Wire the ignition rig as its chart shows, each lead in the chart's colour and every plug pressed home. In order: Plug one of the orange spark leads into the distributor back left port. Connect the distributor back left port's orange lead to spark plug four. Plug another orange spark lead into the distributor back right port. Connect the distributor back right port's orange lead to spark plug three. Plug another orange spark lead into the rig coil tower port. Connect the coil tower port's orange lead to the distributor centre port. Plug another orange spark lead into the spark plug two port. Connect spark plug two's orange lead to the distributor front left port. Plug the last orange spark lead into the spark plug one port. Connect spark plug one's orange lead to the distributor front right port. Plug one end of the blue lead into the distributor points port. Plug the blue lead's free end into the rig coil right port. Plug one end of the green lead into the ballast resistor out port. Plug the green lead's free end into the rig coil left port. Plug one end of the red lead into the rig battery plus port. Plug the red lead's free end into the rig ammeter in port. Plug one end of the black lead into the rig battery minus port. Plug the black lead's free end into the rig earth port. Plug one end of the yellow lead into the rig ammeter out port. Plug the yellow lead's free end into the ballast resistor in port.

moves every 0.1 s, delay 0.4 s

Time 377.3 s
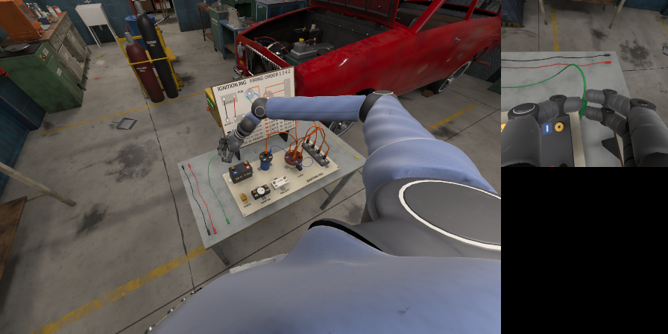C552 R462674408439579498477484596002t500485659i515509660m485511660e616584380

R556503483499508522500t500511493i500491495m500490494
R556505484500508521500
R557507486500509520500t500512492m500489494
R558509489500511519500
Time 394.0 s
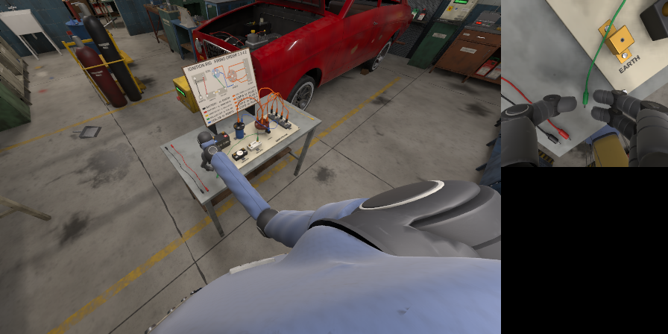C552 R445710413505600500600495495023t500477658i515522660m485522660e521677314

R500518498
R499512499
R501508500i500501502
Ri500502502
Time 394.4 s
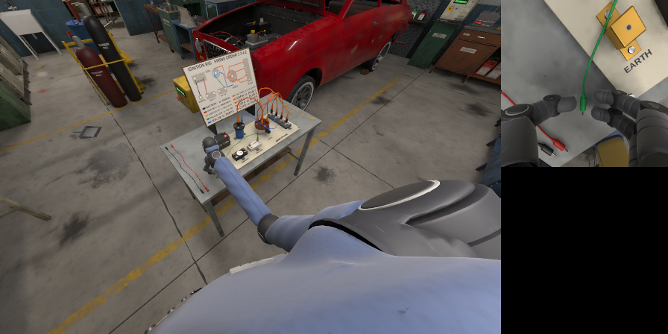C552 R447719412500600500600500493023t500477658i515522660m485522660e522679309

hold
Rt500500502i500503502
Rm500501502
Ri500504503
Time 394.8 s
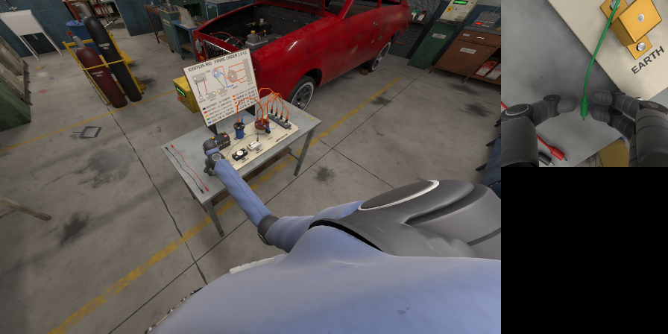C552 R447722413500600501600500493021t500477657i515520659m485521659e522680308

Rt500503502i500498502m500497501
R501504499t500504501i500497501m500496501
R501502499t500504501i500496501m500496501
Rt500503501i500496501m500496501
Rt500503501i500496501m500496501
Ri500496501m500496501
Rt500503501i500496501m500495501
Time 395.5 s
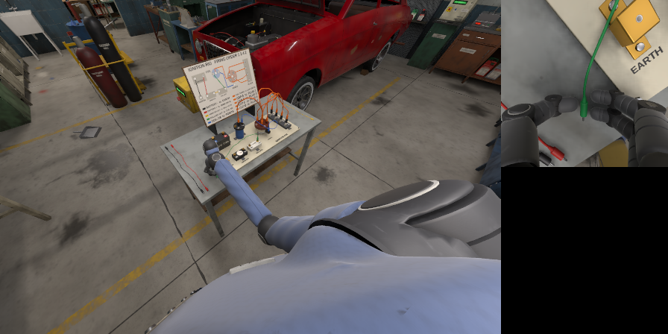C552 R447722413500600501600500493016t500480658i515518659m485519659e522680309

Rt500498500i500496500m500501500
Rt500501500i500499500m500499500
Rt500504498i500497498m500496498
Rt500508496i500495497m500493497
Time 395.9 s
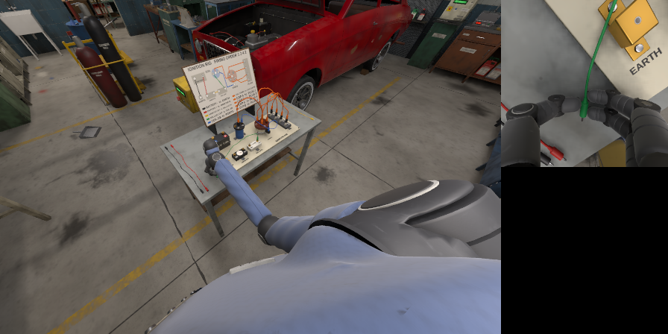C552 R447722412500600500600500493008t500483658i515513660m485515660e522680308

Rt500508496i500494497
hold
hold
hold
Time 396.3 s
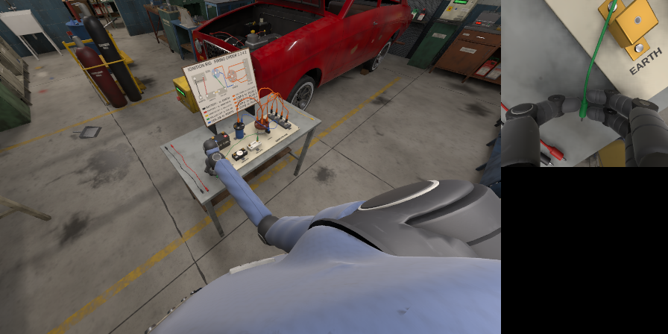C552 R447722412500600500600500493006t500484658i515511659m485513660e522680308

hold
R501489500501500500500t500511494i500491496m500490496
R502475503503501500500t500514492i500488494m500488494
R507462514508502500500t500515492m500487494
R514459525512503500500i500488494
R521464536517504499500m500487493
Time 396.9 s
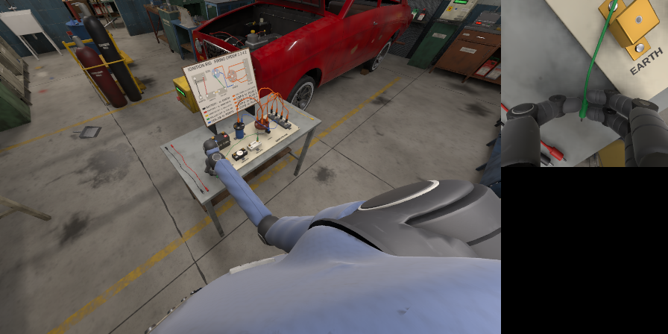C552 R447722412500600500600500493005t500485657i515511659m485513659e522680308

R524472540519504499500t500515491i500487493
R526476543520503499500
R527476544520501498500
R528474543520500498500
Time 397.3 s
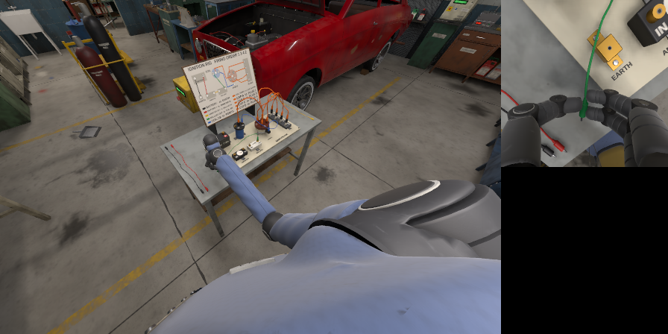C552 R450710418500599511600501490003t500486657i515511659m485512660e529679313

R527473542520498498500
R524471543520497498500
R518470543521496498500
R512469543522494498500e550464539
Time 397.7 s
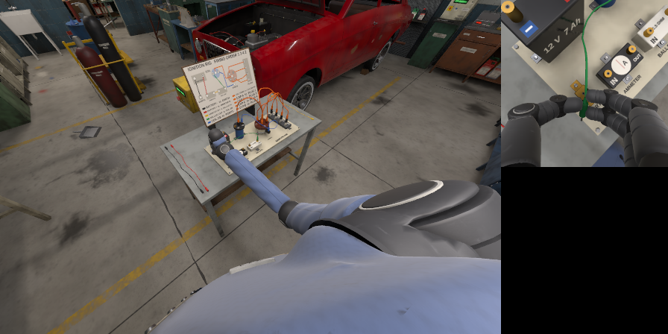C552 R461699436504593537599501487003t500486657i515511659m485512660e548675325

R507470542523494499500e548456543
R504471542524493499500
R501474540525493500500
R499477539526493500500
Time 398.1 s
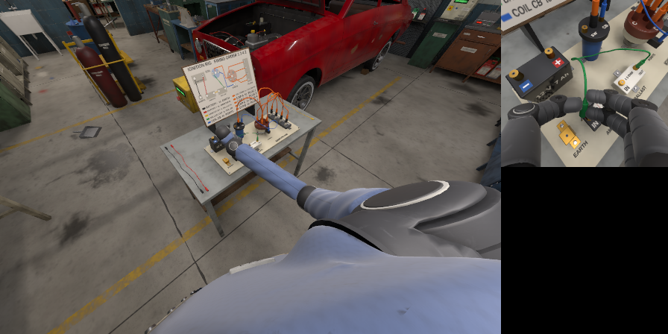C552 R470687455505578562600501490003t500486657i515511659m485512660e569665340

R499480538527493501500
R499482537527493501500
R499486533525493501500
R499491527522494501500
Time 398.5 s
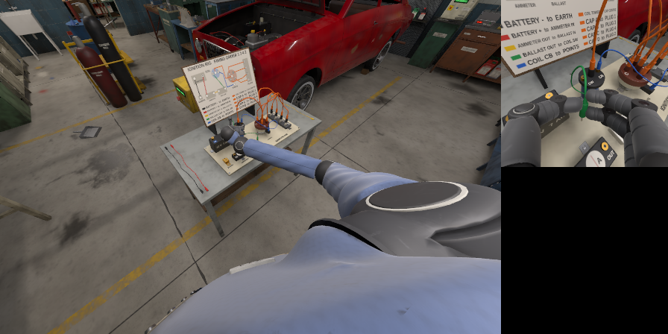C552 R472676473501554584600500499003t500486657i515511659m485512660e586643359

R499496521518496502500e484503503
R499502513513497501500
R498505508509498501500
R498505503
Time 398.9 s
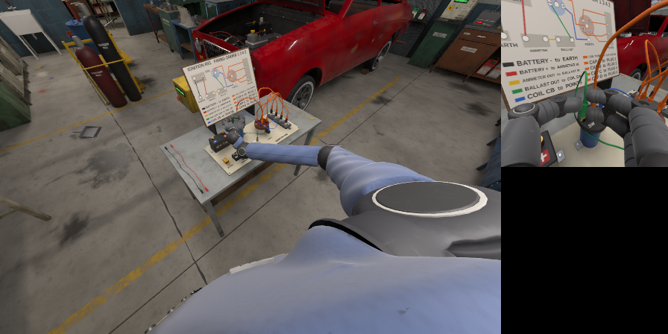C552 R472669489492521597600500508003t500486657i515511659m485512660e586633368

R498501500502500500500
hold
R500498498
hold
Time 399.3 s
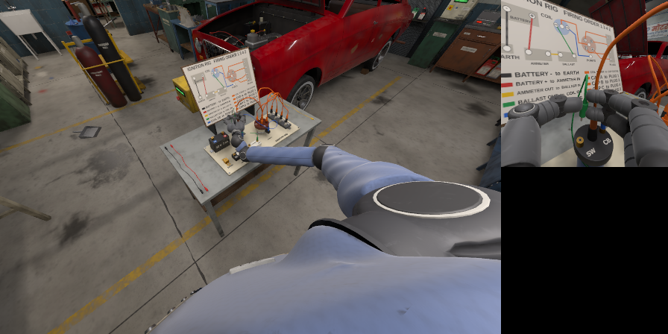C552 R472669496487502599599500513003t500486657i515511659m485512660e581634369

hold
hold
hold
hold
R499497498
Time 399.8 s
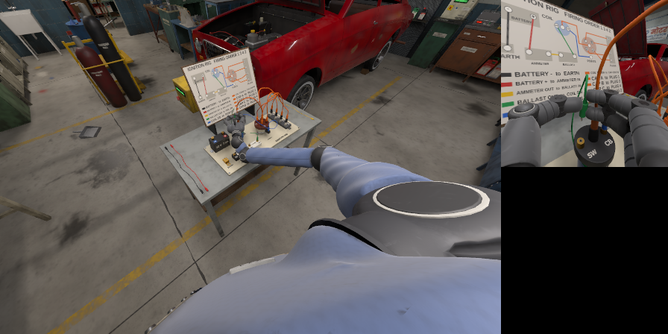C552 R472670497487500599599499513003t500486657i515511659m485512660e580635369

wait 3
R499501498497500496500
R498505497494500493500
R498507497494500492500
R498509498495500493500
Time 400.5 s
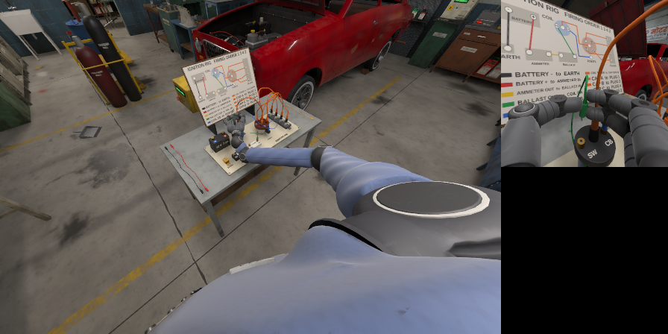C552 R472669497487500599599499513003t500486657i515511659m485512660e580635369

R498510498497500495500e499498501
R498509498e497499501
R499505499
R500501499499500500500
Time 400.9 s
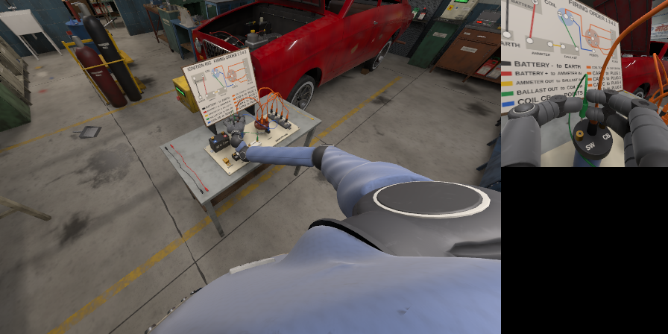C552 R472672496487508599599492513003t500486657i515511659m485512660e581634369

hold
hold
hold
hold
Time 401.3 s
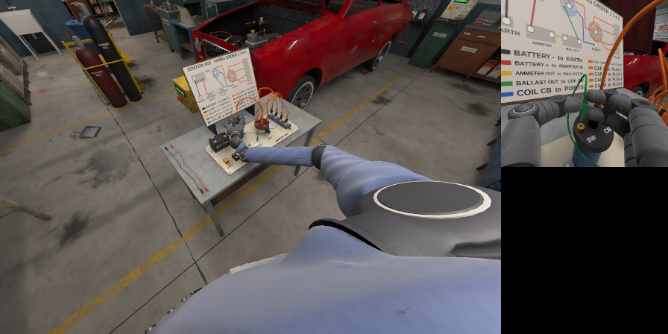C552 R471676496488510599598489513003t500486657i515511659m485512660e580634369

R499501497501500499500
R500504496502500499500
R500505497
R500503500
R500501502
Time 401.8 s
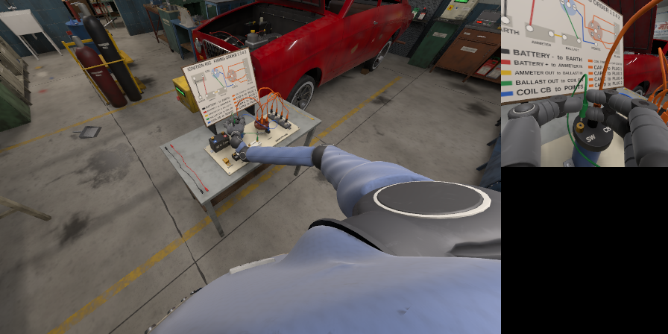C552 R472676496488511599598489514003t500486657i515511659m485512660e581634369

R500501502
R500501500
R499501498
R499501498
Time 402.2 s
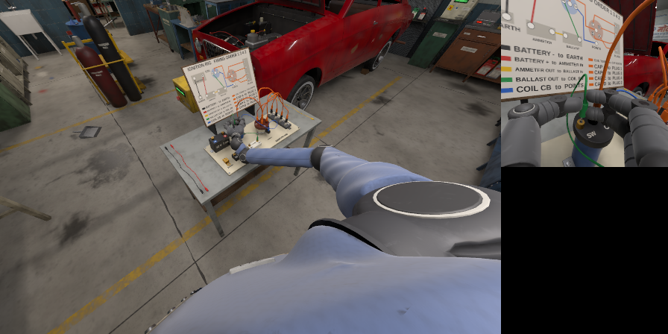C552 R472679496488509599598488513003t500486657i515511659m485512660e580635369

R499501498
hold
hold
hold
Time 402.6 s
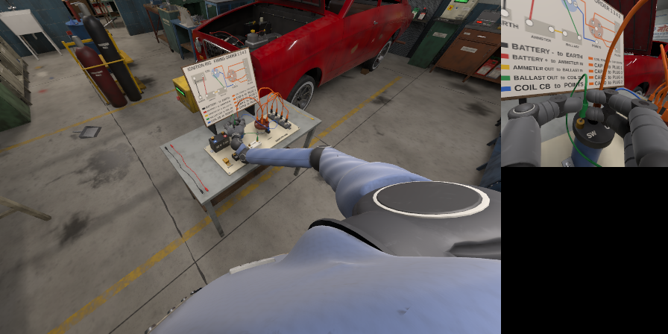C552 R472680497488509599598488513003t500486657i515511659m485512660e579635369

R500504497
R500509497
R500511497
R500511497
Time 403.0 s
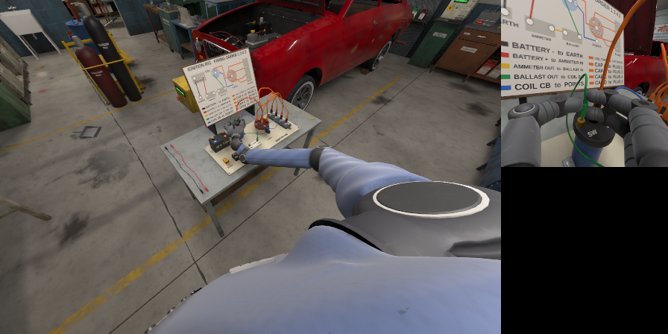C552 R472680497488509599598488513003t500486657i515511659m485512660e579636368

Re497501500
hold
R500506499
hold
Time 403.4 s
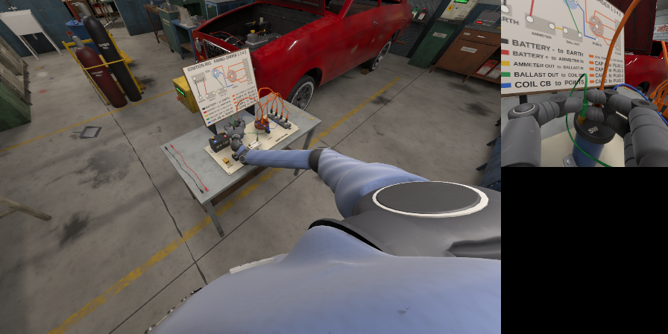C552 R472682497488509599598488513003t500486657i515511659m485512660e578637368

hold
hold
R499502498i500487493
R499499498t500509495i500492496m500492496
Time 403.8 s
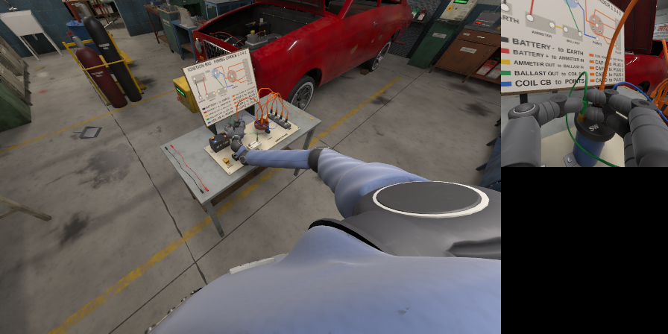C552 R471683497488509599598488513003t500486657i515511660m485512659e577637369

R499498498t500499499i500502499m500502499
R499498498502500501500t500493501i500508500m500507500
R501497498505499507500t500492502i500509500m500508501
R502495498508499513500m500507501
R503494498507500510500t500498500i500503500m500503500
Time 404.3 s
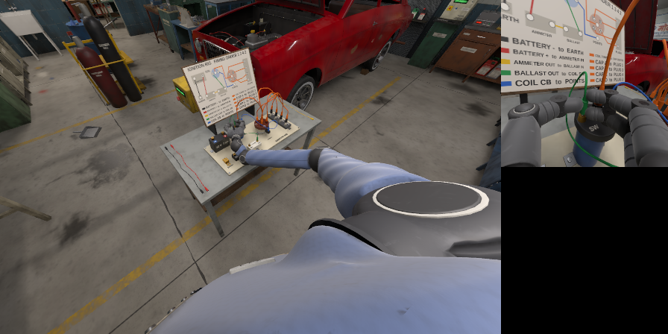C552 R471683497488510599598488513003t500486657i515511660m485512660e578636369

R501496498504500504500
hold
hold
hold
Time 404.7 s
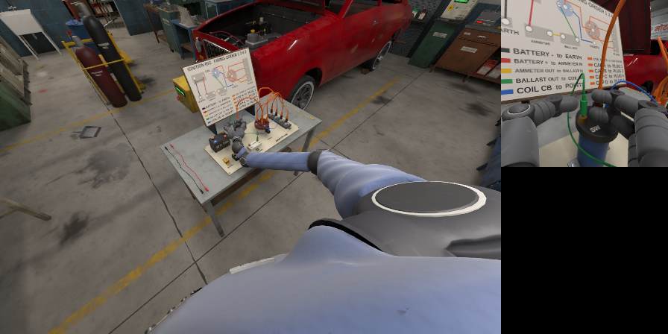C552 R472682496486502599599499514019t500479659i515520660m485520660e577639366

Rt500506500i500495500m500496500
hold
Ri500495500m500496500
Rt500503500i500495500m500496500
Rt500503500i500495500m500496500
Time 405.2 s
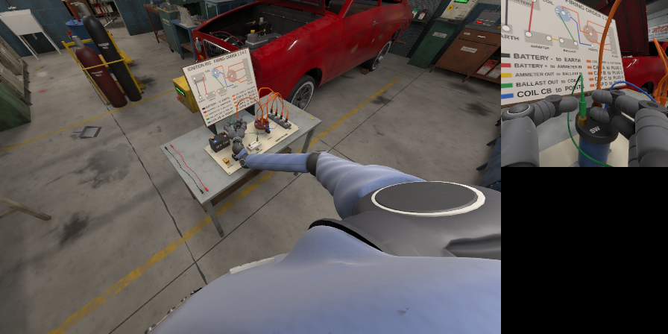C552 R472682496486500599599500514019t500479658i515520660m485520660e576640366

Ri500495500m500496500
Rt500503500i500495500m500496500
Rt500499500i500495500m500501500
Rt500505497i500496498m500496498
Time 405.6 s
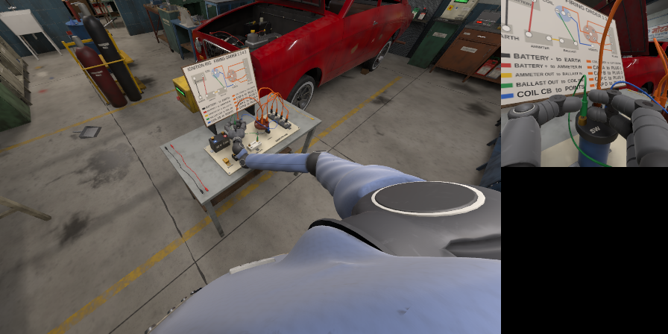C552 R472682496486500599599500514008t500485658i515515660m485516660e576640366

Rt500511492i500492494m500491495
Rt500516489i500489491m500488493
hold
Rt500517489i500487492m500487493
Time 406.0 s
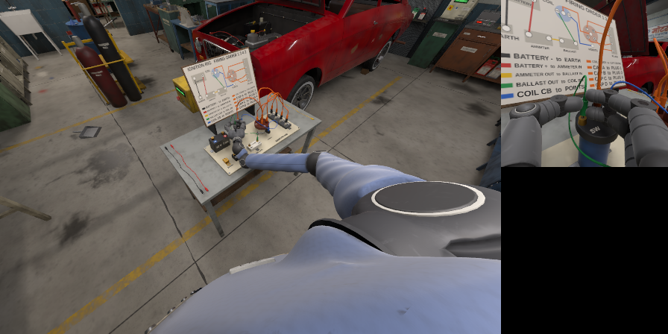C552 R472682496486500599599500514003t500486659i515510661m485513660e576640366

Rm500486493
hold
hold
hold
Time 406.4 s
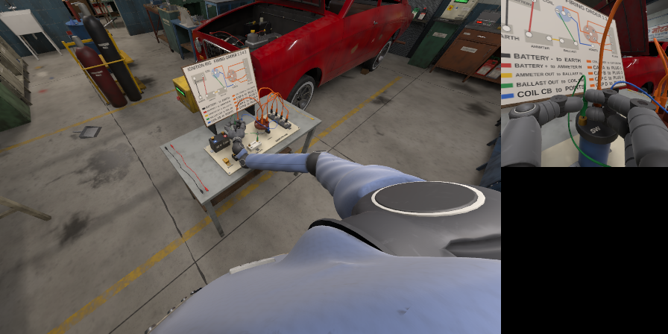C552 R472682496486500599599500514002t500486658i515509660m485513659e576640366

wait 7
R500501496
R500503494
R500505495500500500500e496501500
R499507496
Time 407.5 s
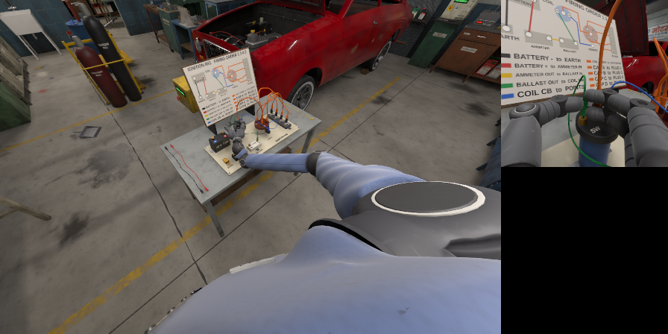C552 R472682496486500599599500514002t500487659i515509660m485513660e576640366

R499508496
R500509496
R500510496
R500511496
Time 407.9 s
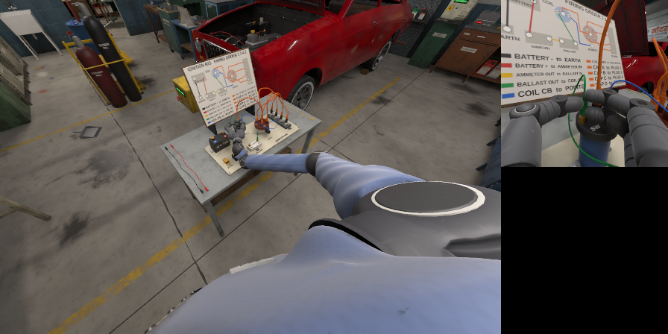C552 R472683496486499599599500514002t500487659i515509660m485512660e575641366

hold
hold
hold
hold
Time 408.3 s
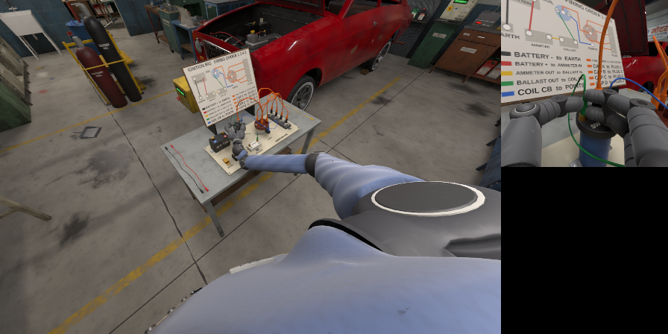C552 R472684497486499599599500514002t500487659i515509660m485513660e574641366

hold
R499502497
R499497498
hold
R499497498
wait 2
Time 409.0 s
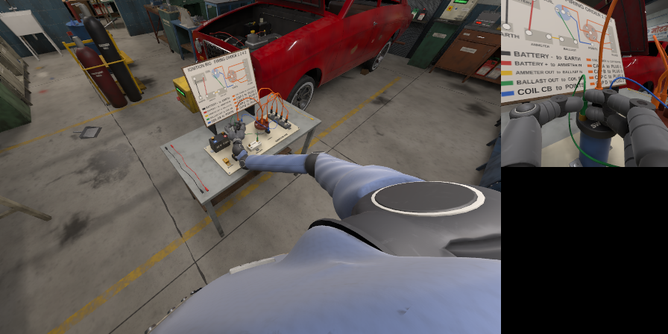C552 R472684497486499599599500514002t500487659i515509660m485513660e574641366

hold
hold
R499496498
hold
hold
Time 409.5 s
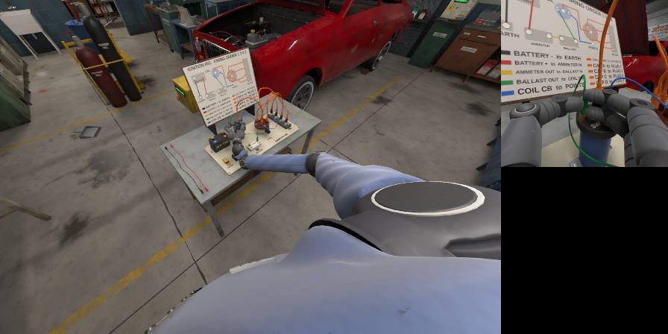C552 R472684496486500599599500514002t500487659i515509660m485513660e575641365

Rt500515490i500489493m500487493
R499497498t500506494i500498496m500496496
Rt500494499i500509499m500505499
Rt500490501i500512500m500509500
R499498498t500488502i500512501m500509500
Rt500494501i500507501m500506501
Ri500502500m500502500
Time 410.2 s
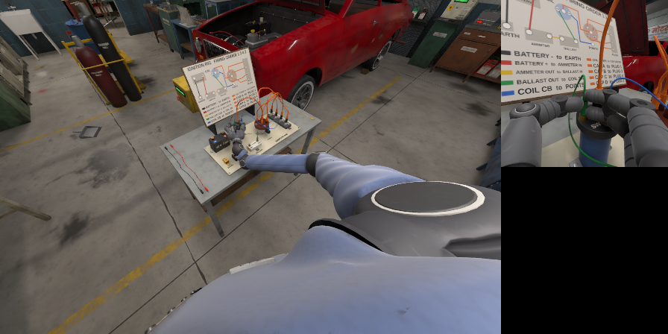C552 R472684495486500599599500514002t500487659i515509660m485513660e575641365

R500498497
R501493487
R503487476500498499500e519495500
R502481465497492498500e540485502
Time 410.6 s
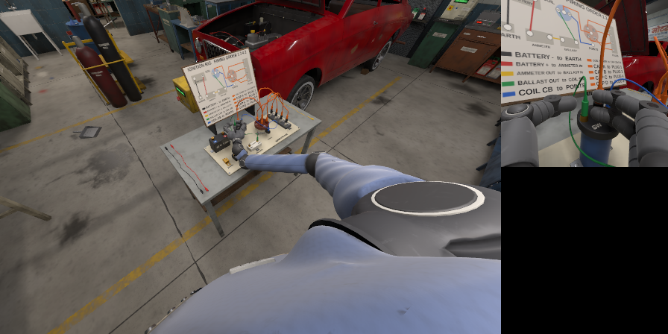C552 R472683496486500599599500514023t500476659i515522660m485522660e575641365

R501479461494486496500e557474502
R498484464492480493500e564464503
R494492470490475491500e563456505
R492498476489472489500e556451507
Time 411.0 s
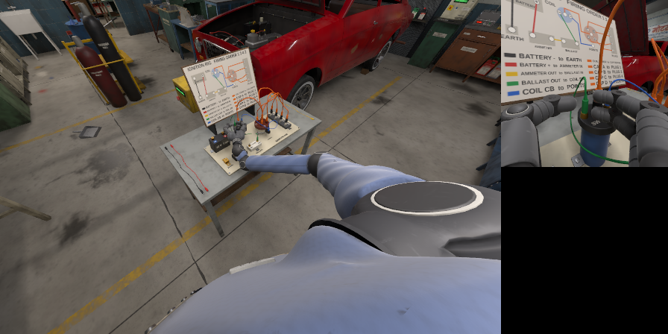C552 R472682491485500599599499515023t500476659i515522660m485522660e579640365

R492502479488471487500e546449509
R492503484488473486500e533452511
R494504488489477487500e520460511
R496501492493484492500e510474508
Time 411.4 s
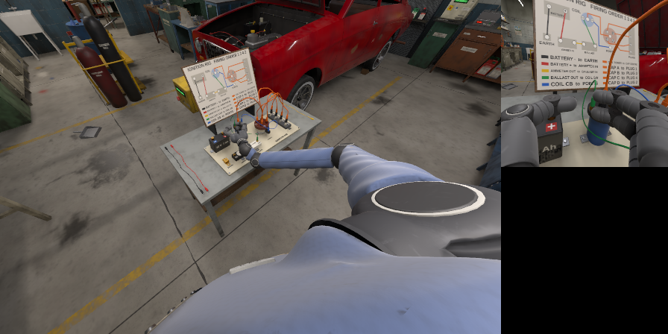C552 R470676477462513592592494539023t500476659i515522660m485522660e602627366

hold
hold
R500497500499499499500
hold
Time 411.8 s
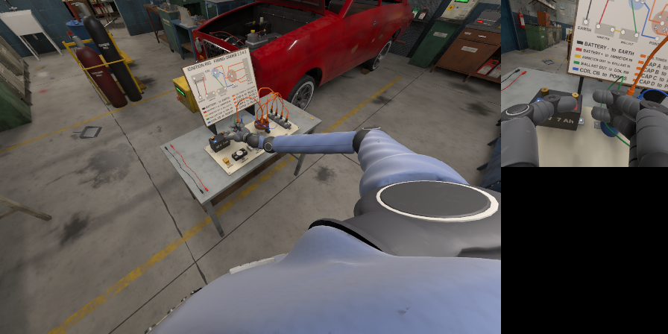C552 R466679469438534571571487569023t500476659i515522660m485522660e615610369

hold
hold
hold
hold
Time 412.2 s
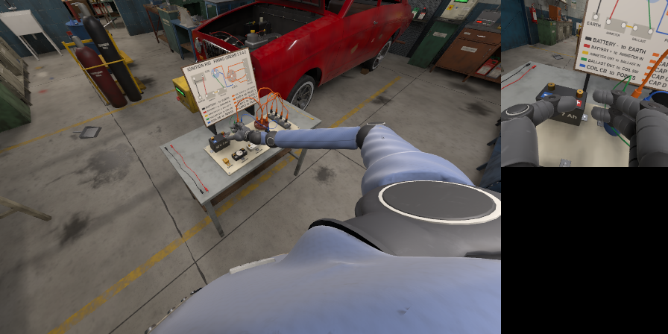C552 R466679468434538565566487574023t500476659i515522660m485522660e617607370

R499499499
hold
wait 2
B502499502
B508497510
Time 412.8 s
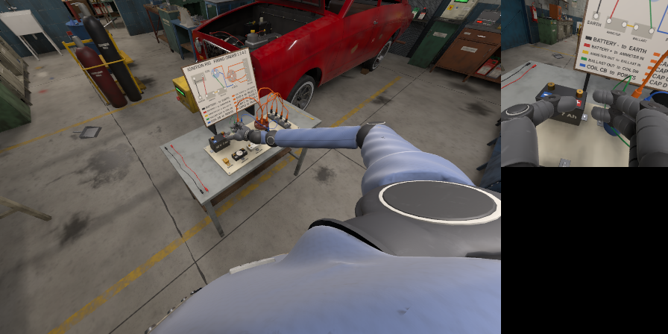C552 R466679468434538565566487574023t500476659i515522660m485522660e617606370

B518494521
B528491531
B536488540
B543486548
B547485552
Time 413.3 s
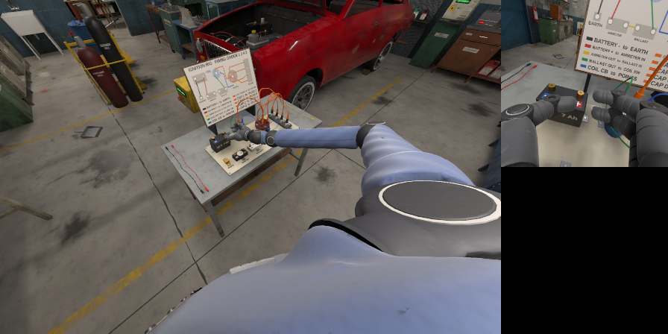C552 R466679469434538565566487574023t500476659i515522660m485522660e616607372

B548484554
B548484554
B544486550
B540488545
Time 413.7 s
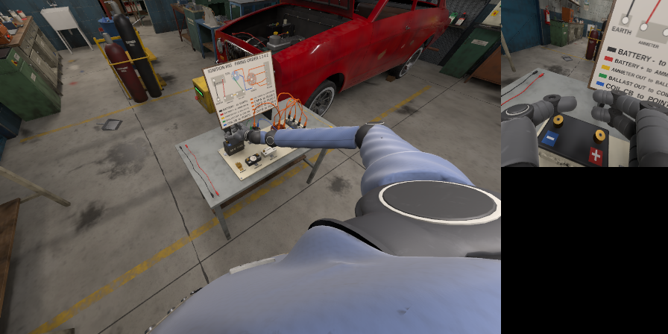C552 R466680469434538565566487574023t500476659i515522660m485522660e616607371

B531490536
B523492526
B513495515
hold
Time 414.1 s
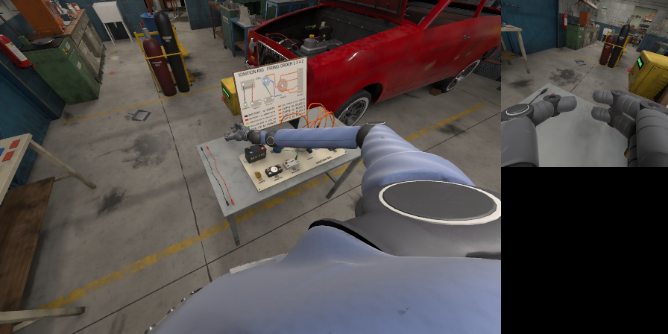C552 R466680468434538565566487574023t500476659i515522660m485522660e616606370

hold
hold
hold
hold
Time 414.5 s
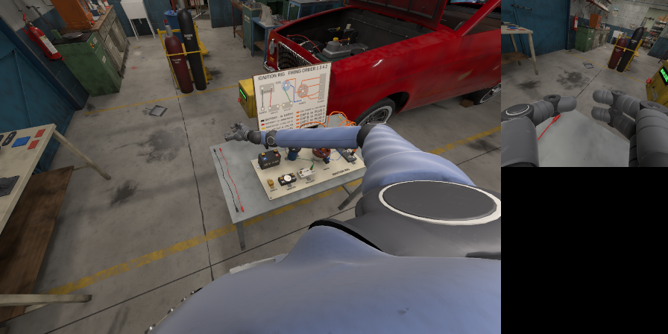C552 R467680467435538565566487574023t500476659i515522660m485522660e618606369

hold
hold
hold
R496500496497491493500
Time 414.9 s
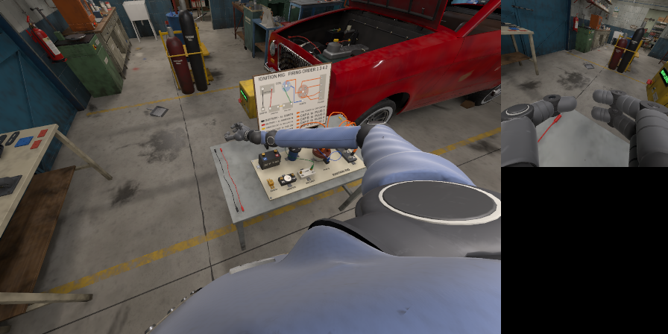C552 R466679469434538565566487574023t500476659i515522660m485522660e617606371

R491503494493481487500
R490503495492475482500
R490507495492474480500e475466528
R490506496493474479500
